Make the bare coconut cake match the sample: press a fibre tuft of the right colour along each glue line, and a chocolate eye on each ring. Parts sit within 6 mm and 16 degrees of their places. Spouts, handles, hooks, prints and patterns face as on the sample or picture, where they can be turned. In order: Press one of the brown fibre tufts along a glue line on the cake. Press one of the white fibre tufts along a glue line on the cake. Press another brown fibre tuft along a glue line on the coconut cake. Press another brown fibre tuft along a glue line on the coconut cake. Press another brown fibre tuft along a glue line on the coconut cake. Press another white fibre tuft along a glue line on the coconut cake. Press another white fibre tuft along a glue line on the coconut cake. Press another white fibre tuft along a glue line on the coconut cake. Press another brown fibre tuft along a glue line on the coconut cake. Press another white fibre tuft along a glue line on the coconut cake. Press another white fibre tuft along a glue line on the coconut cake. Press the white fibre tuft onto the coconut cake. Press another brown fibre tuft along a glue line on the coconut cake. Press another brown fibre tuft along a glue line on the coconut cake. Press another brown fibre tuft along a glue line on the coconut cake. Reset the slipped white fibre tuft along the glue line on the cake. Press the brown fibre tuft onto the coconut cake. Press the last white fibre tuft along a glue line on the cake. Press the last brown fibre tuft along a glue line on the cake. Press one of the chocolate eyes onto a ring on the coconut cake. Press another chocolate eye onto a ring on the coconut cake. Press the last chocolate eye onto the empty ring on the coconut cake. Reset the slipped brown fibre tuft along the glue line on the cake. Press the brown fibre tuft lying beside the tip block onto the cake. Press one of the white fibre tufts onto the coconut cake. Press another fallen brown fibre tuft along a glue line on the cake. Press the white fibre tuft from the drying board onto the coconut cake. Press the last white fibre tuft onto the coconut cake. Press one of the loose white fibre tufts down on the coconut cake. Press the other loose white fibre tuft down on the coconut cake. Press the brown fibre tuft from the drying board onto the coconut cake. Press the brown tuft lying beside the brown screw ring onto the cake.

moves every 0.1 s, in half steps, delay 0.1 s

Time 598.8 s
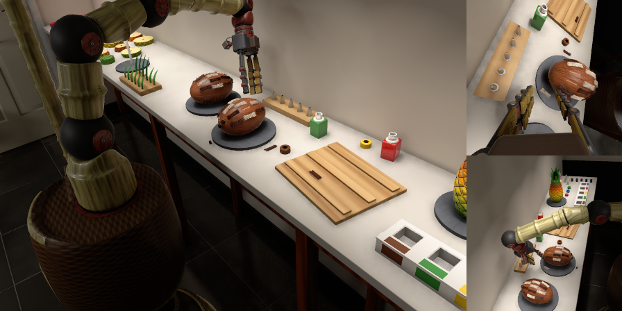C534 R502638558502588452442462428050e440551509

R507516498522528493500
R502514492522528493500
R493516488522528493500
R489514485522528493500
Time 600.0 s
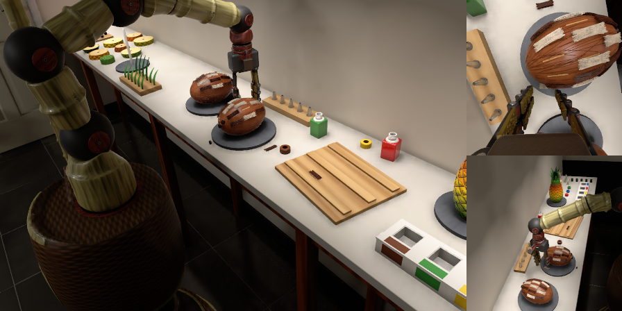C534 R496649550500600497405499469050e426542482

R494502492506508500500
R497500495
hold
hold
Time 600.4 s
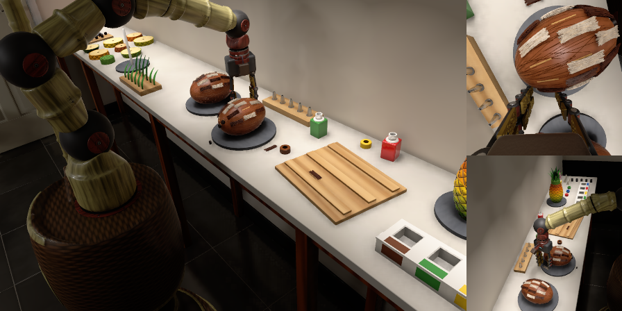C534 R495650549500600500404500474050e425542481

hold
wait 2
R499508498500502500500
R499518498500506500500
R501520498
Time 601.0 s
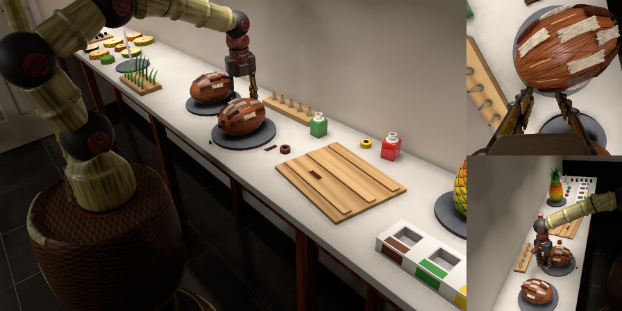C534 R495652549500600500403500475050e425543481

R501510498
R499502496
hold
R499496498
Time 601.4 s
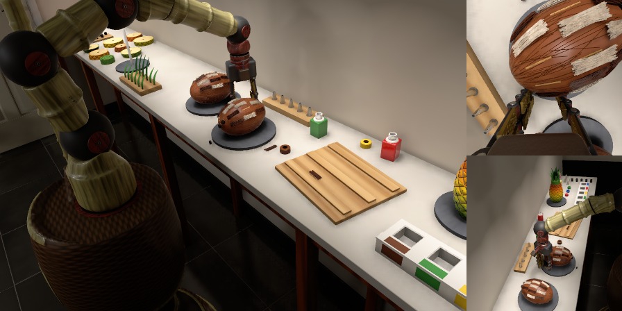C534 R495654549500600500403500476050e426543482

Re505512505
hold
hold
hold
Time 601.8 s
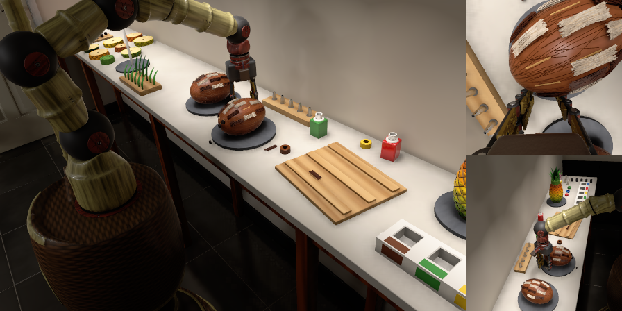C534 R495654549500600500403500476050e425544482

R499498498
hold
R499500498
hold
R499500496
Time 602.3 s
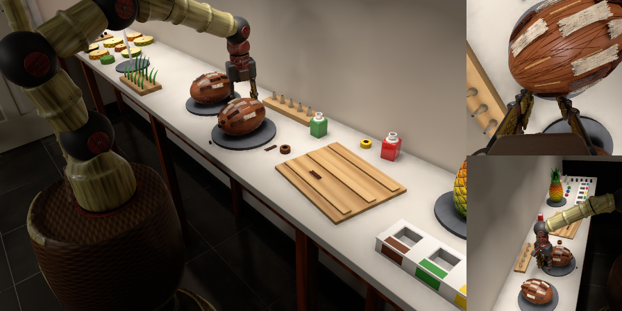C534 R495655549500600500403500476050e426544482

hold
R501498498
R501498498
R499500498
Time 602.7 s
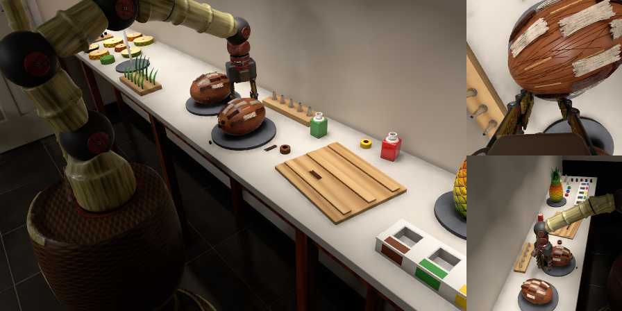C534 R495655549500600500403500476050e426544482

R499500498
R499500498
hold
R499496498
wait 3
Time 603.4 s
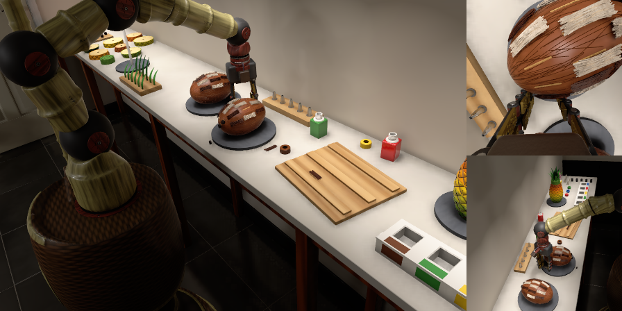C534 R495656549500600500403500476050e426544482

hold
hold
hold
R499494498500500500494
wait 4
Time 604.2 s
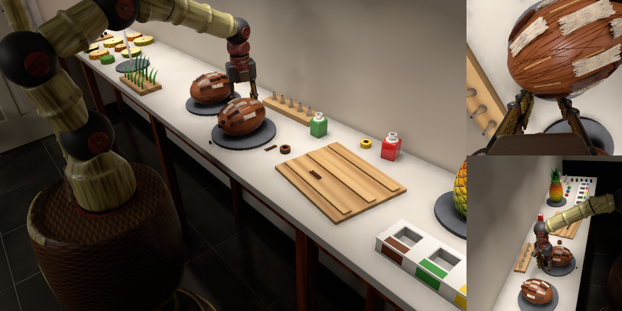C534 R495655549500600500403500476045e426544482

hold
R501498498500500500495
hold
R499496498
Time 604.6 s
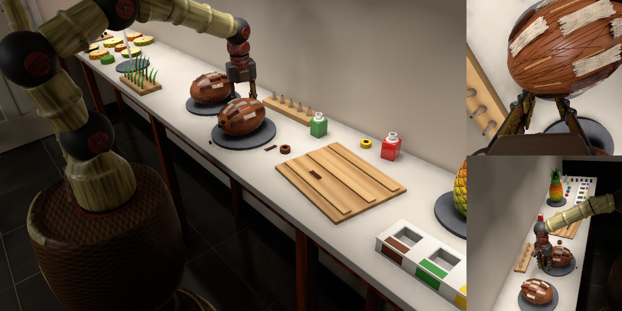C534 R495656549500600500403500476039e426544482

R499496498500500500497
R499498498500500500490
hold
R499498496502500501508
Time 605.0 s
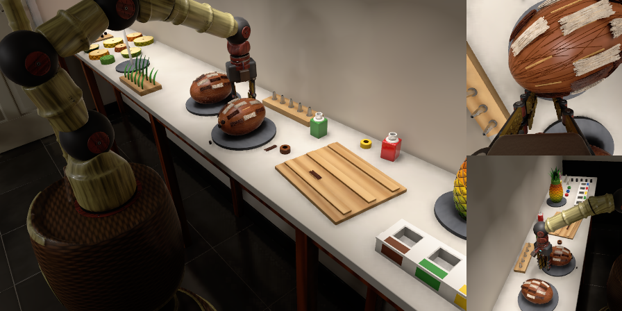C534 R495655549500600500403500476029e426544482

hold
R499500496500500500500
hold
hold
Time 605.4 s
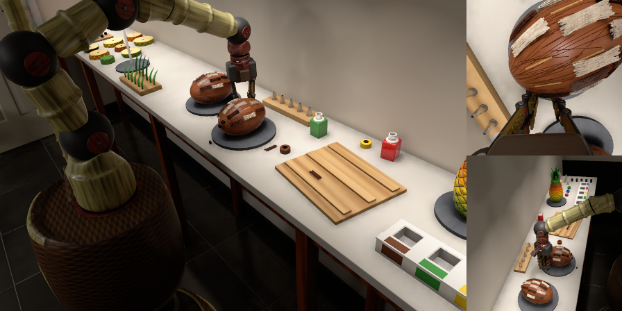C534 R495655549500600500403500476032e426544482

hold
hold
hold
R499498498500500500495
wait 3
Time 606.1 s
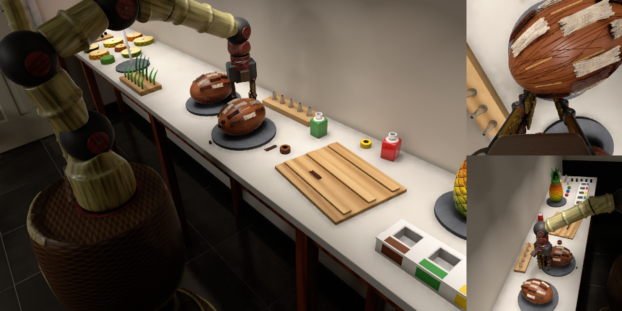C534 R495655549500600500403500476039e426544482

hold
hold
hold
hold
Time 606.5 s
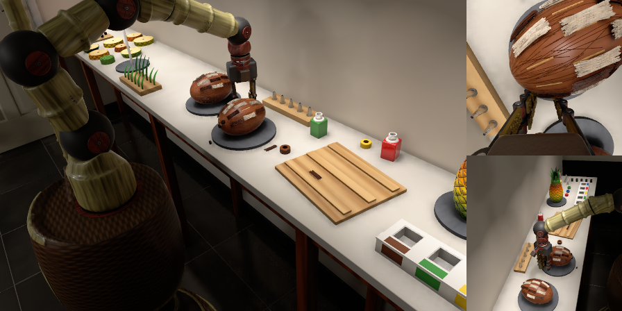C534 R495655549500600500403500476035e426544482

R497496497501500498496
R496492499501500498490
R497490503500500500510
R499488510
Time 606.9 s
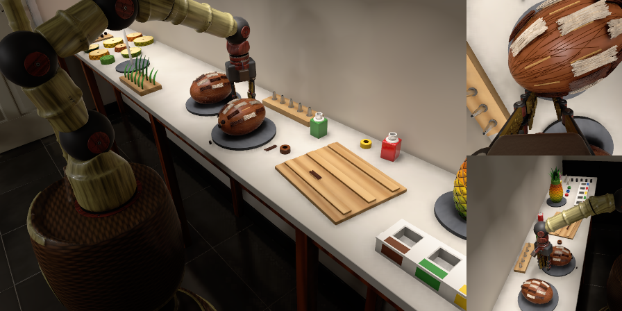C534 R494655550500600500403500476033e426544482

R498490522500500500505
R497492518
hold
hold
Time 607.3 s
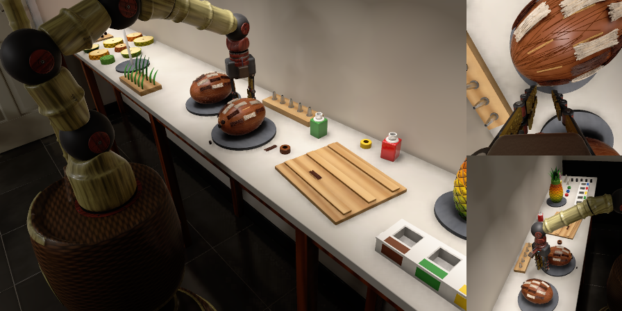C534 R494654553500600499403500476035e426544484

R499494496502500501515
R499494496
R500494484
R501496471
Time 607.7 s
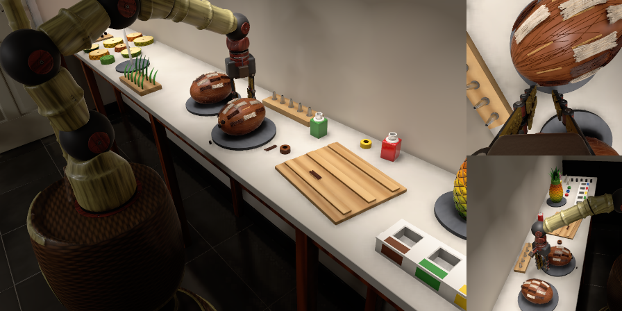C534 R494653552500600500403500476035e426543483

R500498475
hold
hold
hold
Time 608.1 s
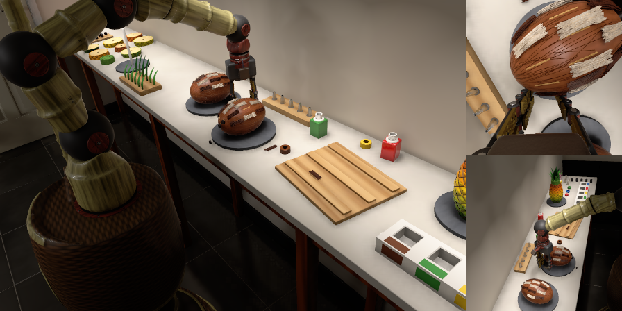C534 R495653549500600500403500476050e425543481

hold
hold
R499500498500502500500
R496504499500504500497
R496506499
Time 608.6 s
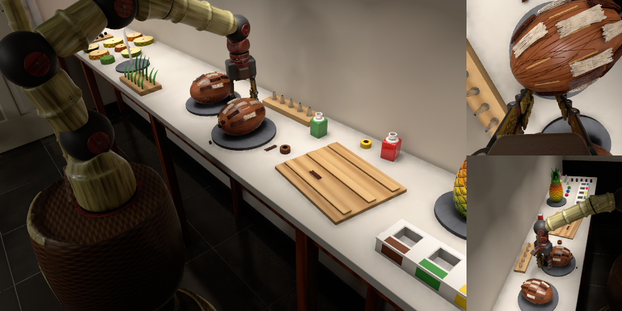C534 R495654549500600500403500476050e425543482

R498504499
R499502498
hold
hold
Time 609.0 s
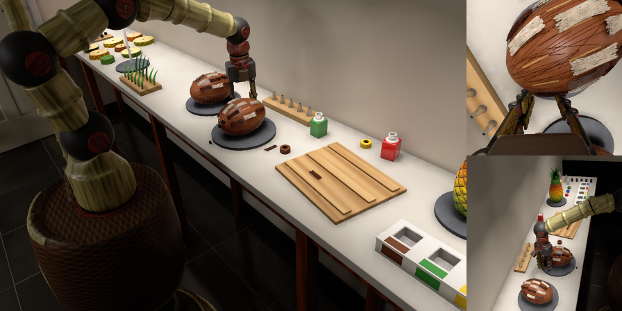C534 R494655550500600500403500478047e426543482

hold
R499496498500500500485
hold
hold
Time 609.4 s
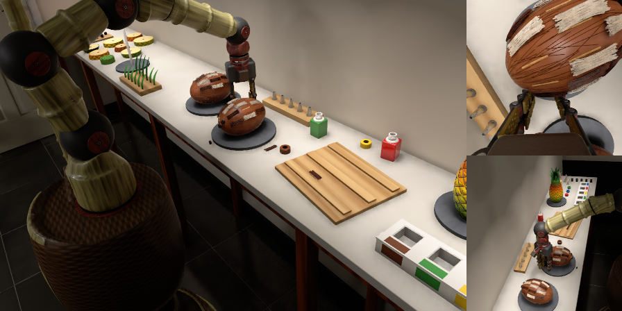C534 R494655550500600500403500478037e426543482

hold
hold
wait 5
R499492498
R499488498500500500508
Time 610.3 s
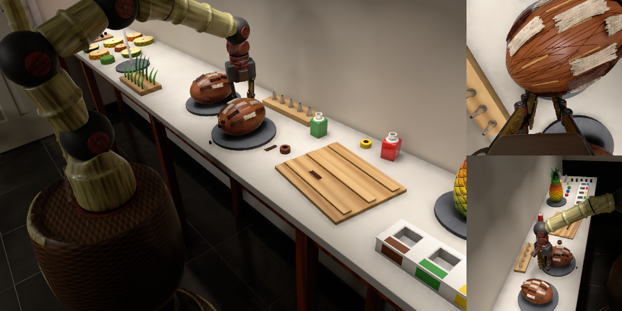C534 R494655550500600500403500478032e426543482

R500486500
R500486500501500498500
R504488499492500492500
R511490499481502487500
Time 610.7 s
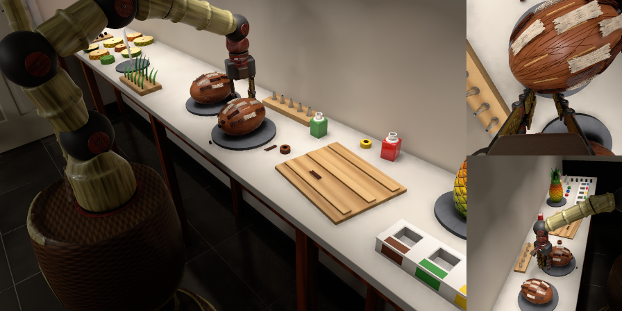C534 R495653550502600497403502478040e425543482

R514492502476502481500
R516492500475502479500
R515490500474502481500
R511490499477502484500
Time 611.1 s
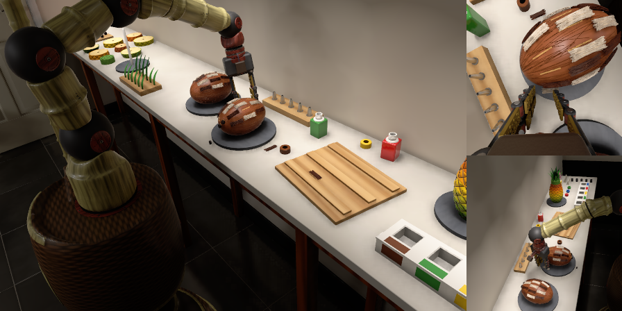C534 R498651550516596478403511478040e426544490

R507492498485502488500
R505494497494500492500
R501496496497500497500
hold
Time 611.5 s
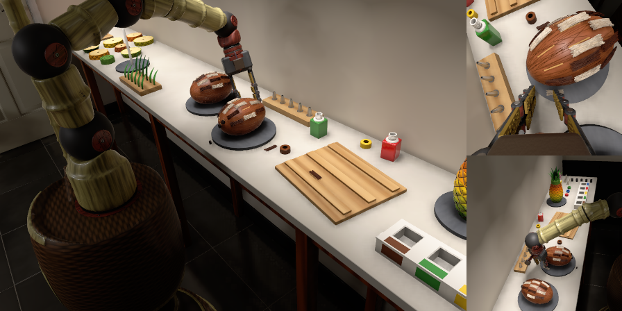C534 R499651550521593471404515478040e426545493

hold
R503500490
R507504481
R506504479
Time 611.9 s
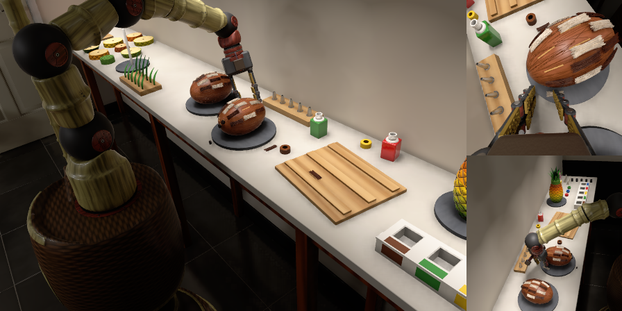C534 R500651549521593470404515478040e427545492

R502502484
R501500490
R502500494
hold
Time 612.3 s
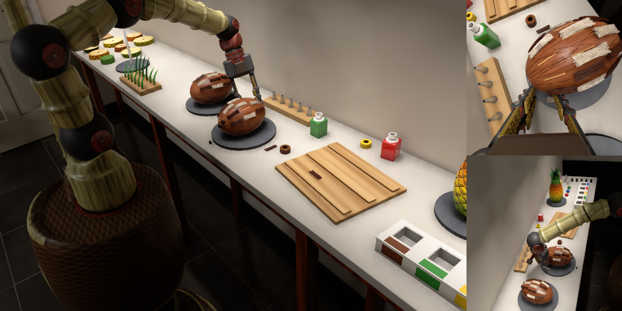C534 R501652547521593471404515478040e427545491

hold
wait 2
R499498498
hold
R499500496
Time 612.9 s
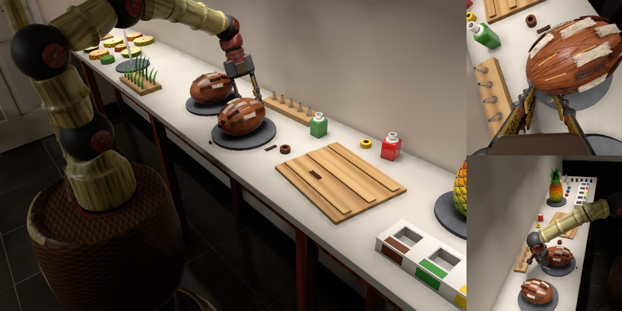C534 R501653547521593470404515478040e427546491

hold
R499498498
R499498498
R499500498
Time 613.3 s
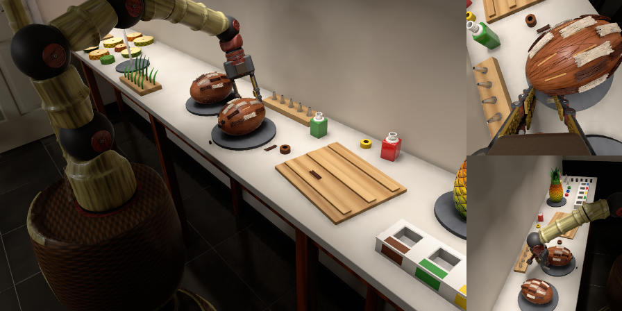C534 R501653547521593470404515478040e427546491

hold
R499498498
R499500498
hold
R499496498
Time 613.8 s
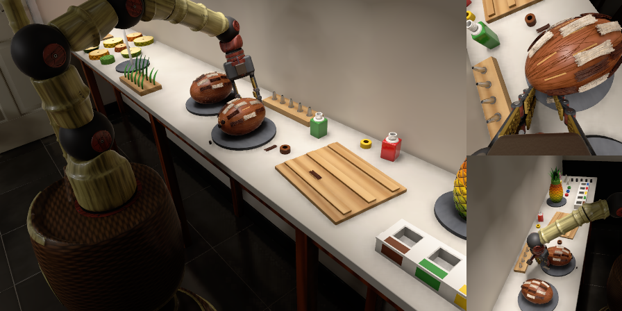C534 R501654547521593470404515478040e427546492

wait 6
R499494498
hold
hold
hold
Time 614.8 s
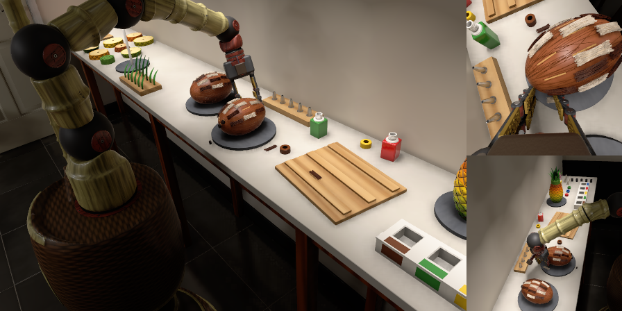C534 R501653547521593470404515478040e427546491

hold
R500498500
R499498504
R499496498
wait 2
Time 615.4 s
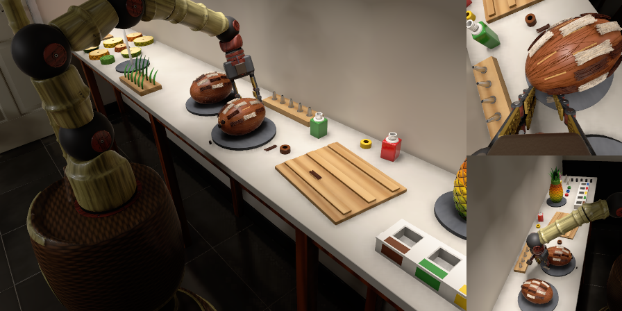C534 R501653547521593470404515478040e427546492

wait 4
R498498499
R498498501
R499496498
hold
R499498498
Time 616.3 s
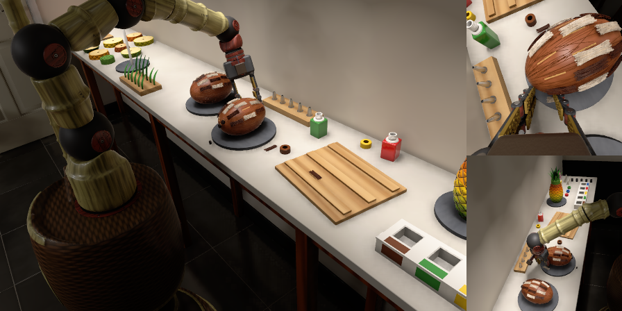C534 R501653547521593470404515478040e427546492

hold
hold
hold
R501496498
hold
hold
R499496498
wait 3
R498496501
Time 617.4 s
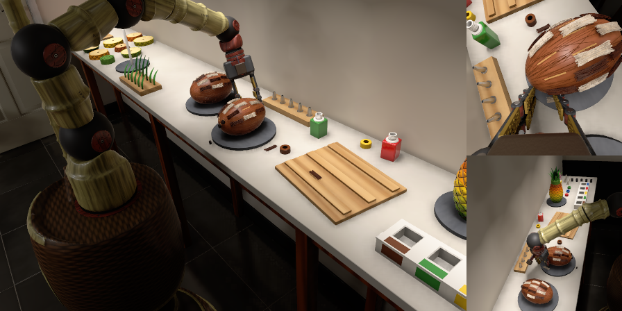C534 R501653547521593470404515478040e427546492

R497496503
R497496503
R498496501
R498496501
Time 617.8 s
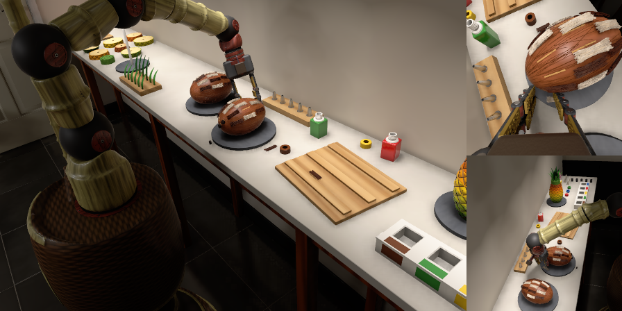C534 R500653548521593470404515478040e427546492

R499496504
R499496504
R497496503
R497496503
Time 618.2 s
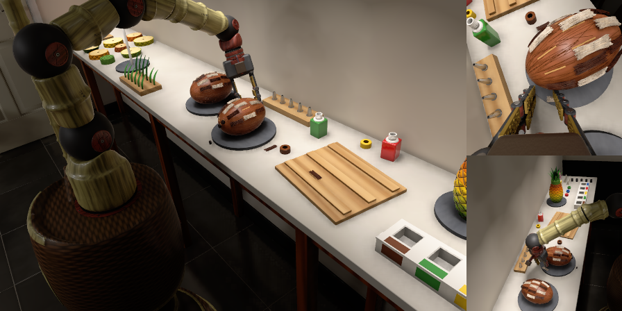C534 R500653549521593470404515478040e427546493

R497496503
R497498503
R498498501
hold
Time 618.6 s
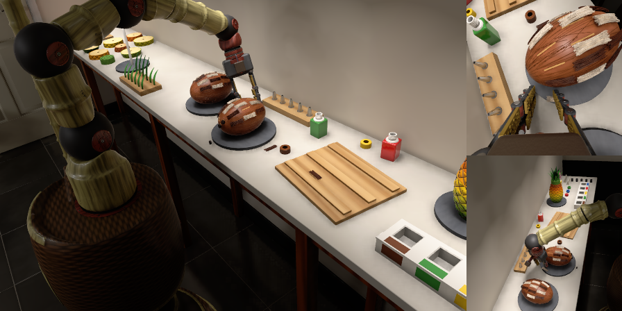C534 R500653550521593470404515478040e427546494

R498496499
hold
hold
hold
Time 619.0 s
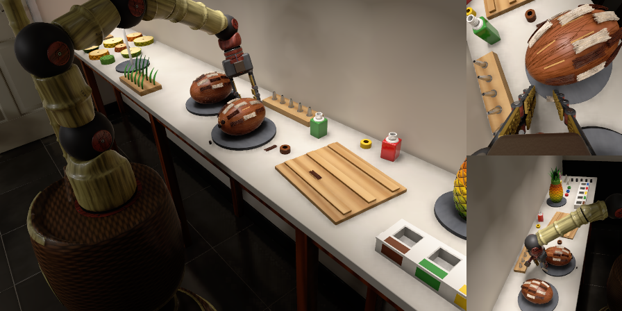C534 R500653551521593470404515478040e427546494

R500494494
R500492492
R500486494
R498484499502496501479
R497486503501484504500
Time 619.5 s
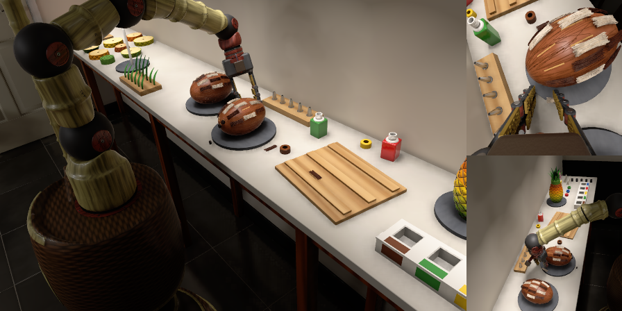C534 R500652550521593471404515477040e427545493

R493492504502472507500
R491494504502466509500
R491494502502464509500
R493492504502464509500
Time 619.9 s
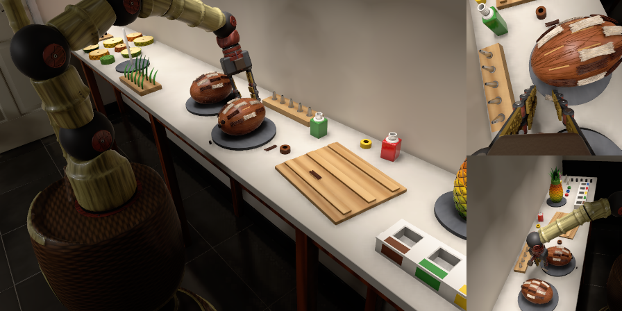C534 R499651552522595476410510458028e425543490

R493494504501464511500
R493494504501464511500
R493496502502464509500
R494496500502464509500
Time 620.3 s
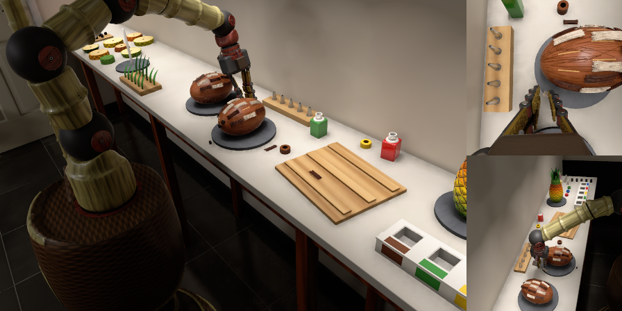C534 R497650553520596483425504435019e424541488

R494496500504464509500
R494496500503464511500
R494496500501464511500e505502497
R496498501502464509500
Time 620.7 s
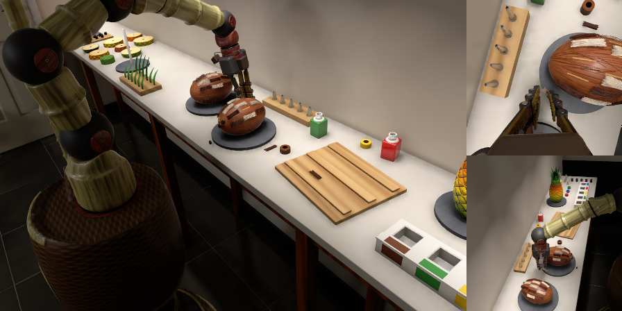C534 R496650553517598489442501418019e423540486

R494500498502464509500
R494498498502464509500
R495500497502464509500
R497500497502464509500
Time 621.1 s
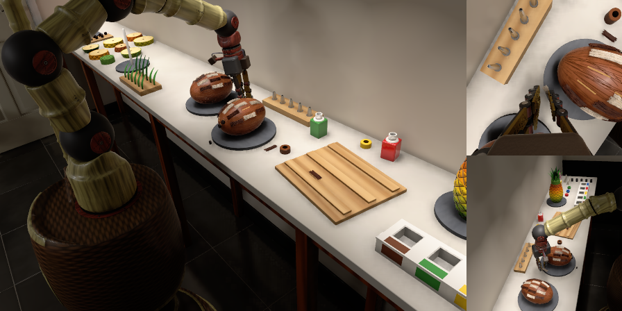C534 R495651554512599495470499405019e424539484

R497500497501464511500
R495502497501464511500
R495502497502464509500
R495500497502464509500
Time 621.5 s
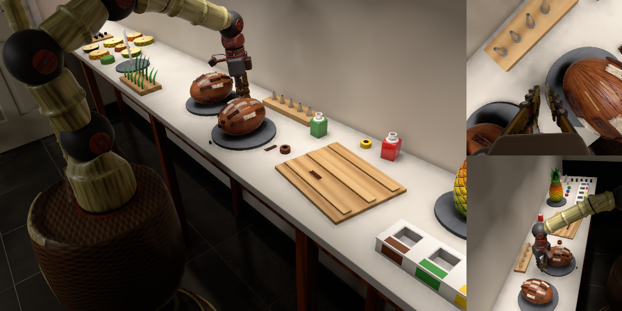C534 R494652554505600499497499400019e426539484

R497500495502466509500
R499500496500480506500
Re503510503
hold
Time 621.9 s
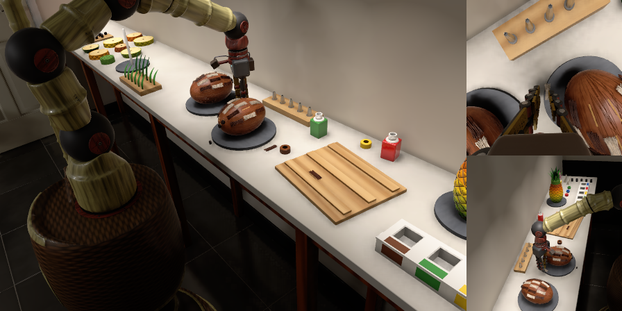C534 R494652554500600500517500401019e427539485

hold
hold
R499498498
hold
hold
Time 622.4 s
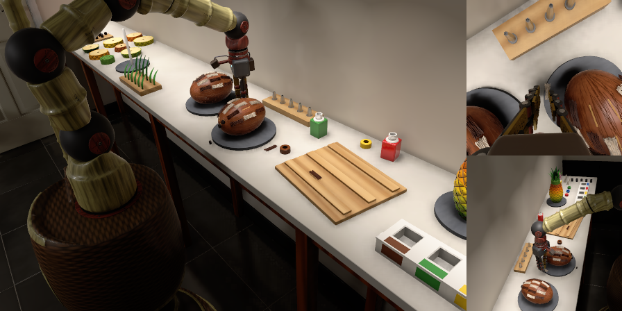C534 R494652554500600500517500401019e427539485

R498500493
R497506487502504501500
R497508487
R498506491
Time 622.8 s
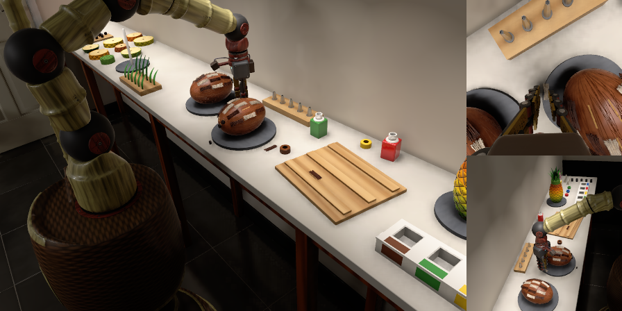C534 R493654552499600500515501401019e427540484

R499506496
R499506496
hold
hold
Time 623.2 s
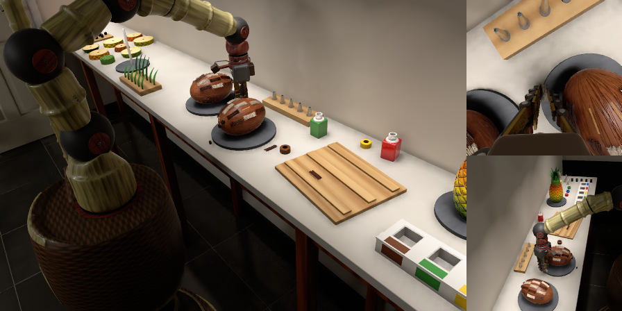C534 R493656552499600500515501401019e427540484

hold
R499498498
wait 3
R501498498
hold
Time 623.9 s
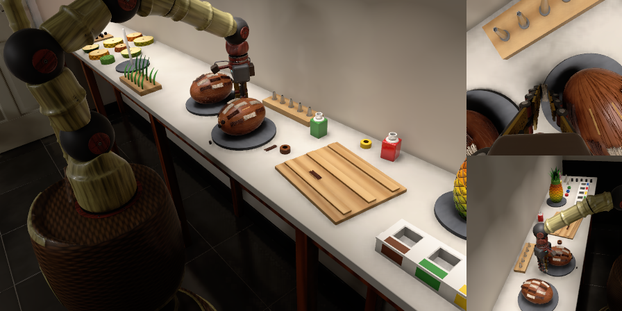C534 R493656552499600500515501401019e427540484

R499498498
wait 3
R499498498
hold
R499500498
hold
hold
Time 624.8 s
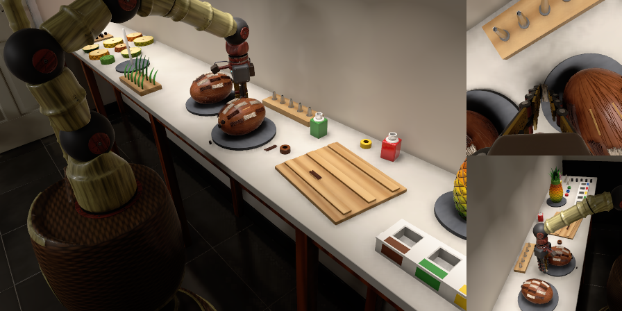C534 R493656552500600500515500401019e427540484

R501498498500500500497
R501496498
hold
hold
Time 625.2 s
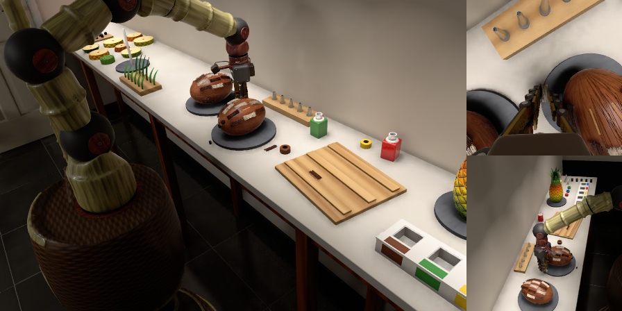C534 R493656552500600500515500401019e427540484

hold
hold
hold
R499494498
hold
